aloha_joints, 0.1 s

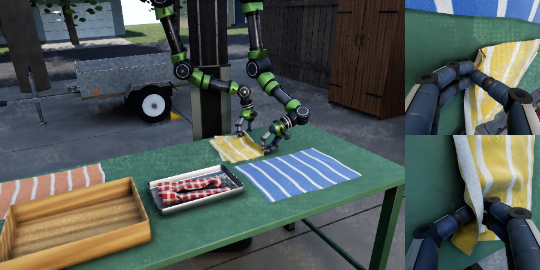R joints -85 7 67 -10 -59 146, 201 158 23, 49 -34 -80, 32 -79 53, 0, tips 0 -5 142, 12 8 145, -12 7 145. L joints 36 3 60 64 -100 66, 389 246 25, 3 -55 -84, 32 -79 53, 0, tips 0 6 142, 12 -6 145, -12 -6 145. Torso joints 797. Base. Camera 1731 -36 673, -92 -1 -39, 1 100 -5
[0.626, 0.051, 1.043, 1.116, -1.745, 1.147, 0.00, 0.000, 0.006, 0.142, 0.012, -0.006, 0.145, -0.012, -0.006, 0.145, -1.487, 0.115, 1.177, -0.176, -1.032, 2.550, 0.00, 0.000, -0.005, 0.142, 0.012, 0.008, 0.145, -0.012, 0.007, 0.145, 0.797, 0.000, 0.000, 0.000]

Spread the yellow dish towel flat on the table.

[0.629, 0.046, 1.059, 1.116, -1.753, 1.157, 0.09, 0.000, 0.016, 0.145, 0.012, -0.014, 0.147, -0.012, -0.014, 0.147, -1.488, 0.115, 1.184, -0.176, -1.040, 2.549, 0.09, 0.000, -0.016, 0.145, 0.012, 0.014, 0.146, -0.012, 0.014, 0.146, 0.797, 0.000, 0.000, 0.000]
